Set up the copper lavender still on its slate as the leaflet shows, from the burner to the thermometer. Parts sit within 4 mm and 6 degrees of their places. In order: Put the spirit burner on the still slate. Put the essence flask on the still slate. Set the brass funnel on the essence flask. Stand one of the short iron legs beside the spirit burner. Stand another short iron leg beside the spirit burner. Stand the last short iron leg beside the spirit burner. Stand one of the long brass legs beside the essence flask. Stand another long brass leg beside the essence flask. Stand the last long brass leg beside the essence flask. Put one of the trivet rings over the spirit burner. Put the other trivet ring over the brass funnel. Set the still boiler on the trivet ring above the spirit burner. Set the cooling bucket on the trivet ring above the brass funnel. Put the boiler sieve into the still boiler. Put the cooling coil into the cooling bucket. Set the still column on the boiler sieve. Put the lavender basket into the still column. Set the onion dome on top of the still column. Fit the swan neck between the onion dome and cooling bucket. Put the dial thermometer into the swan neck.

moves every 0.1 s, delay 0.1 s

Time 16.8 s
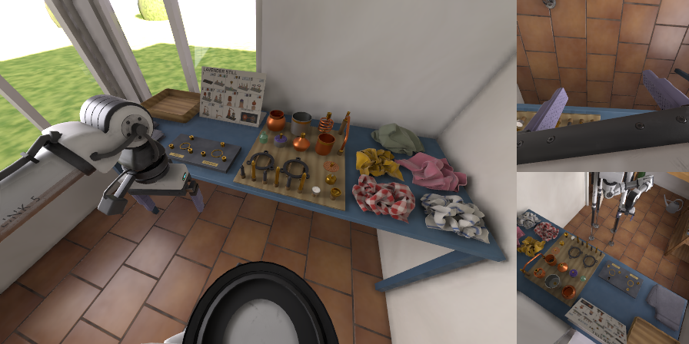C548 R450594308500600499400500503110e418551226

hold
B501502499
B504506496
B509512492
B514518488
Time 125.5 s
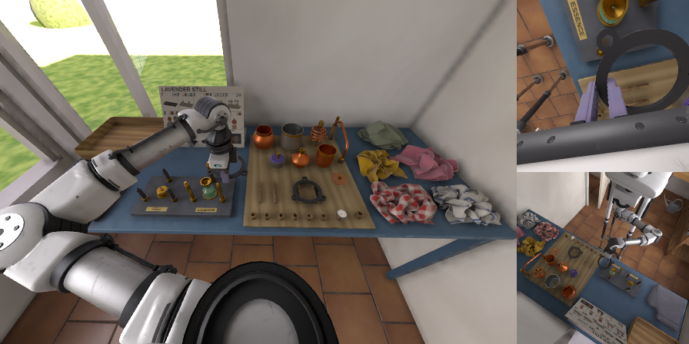C548 R470612347500600498502502600014e415567278

R442495498e494494468
R442497499e497485470
R441498499e498490475
R441500498e497501478
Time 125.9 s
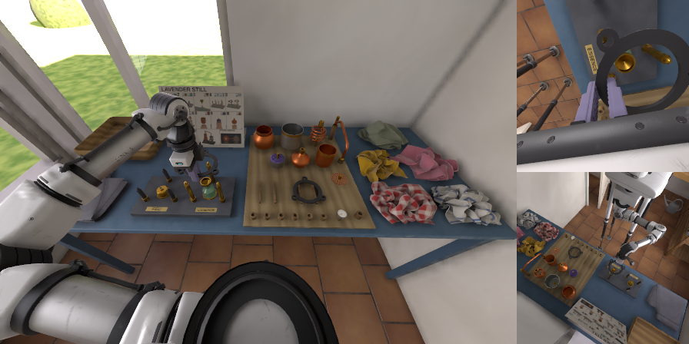C548 R447609346501600498502502600014e412564265

R442504498e497507483
R442507498e498506487
R443512499e498510491
R447518499e498512494
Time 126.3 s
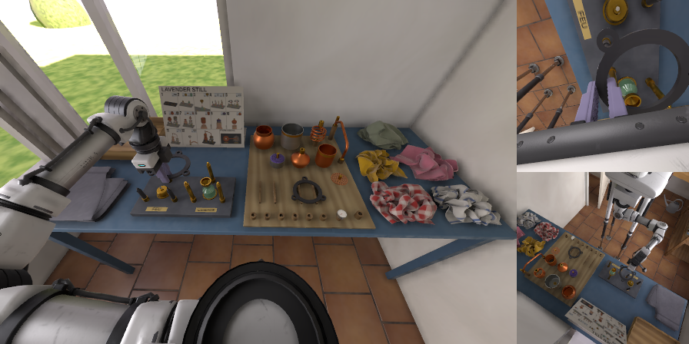C548 R422611345501600498502502600014e411566258

R457526499e498515496
R469531499e498517497
R483529500e499514497
R494522500
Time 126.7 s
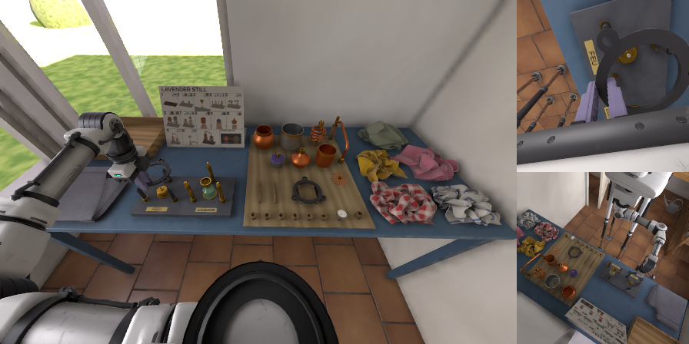C548 R404621345501600498502502600014e410572256

R499511501
hold
hold
R501499500
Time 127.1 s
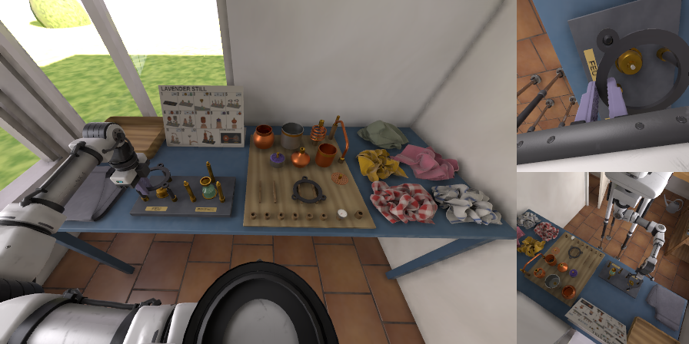C548 R402626345500600498502502600014e410574256

R501500500
R501504500
R501508500
R501510501
R501508501
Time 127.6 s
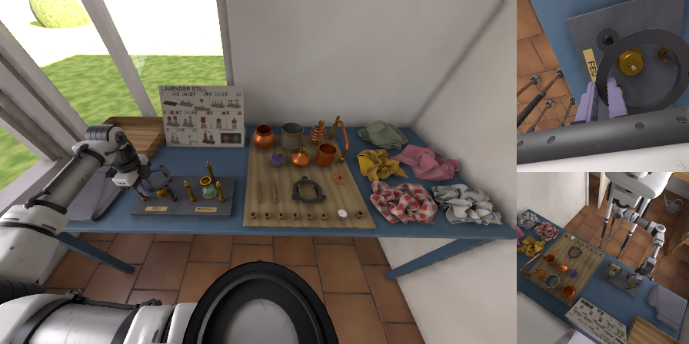C548 R403629345500600498502502600014e410575256

R501507500
R500507500
R500507500
R500507500
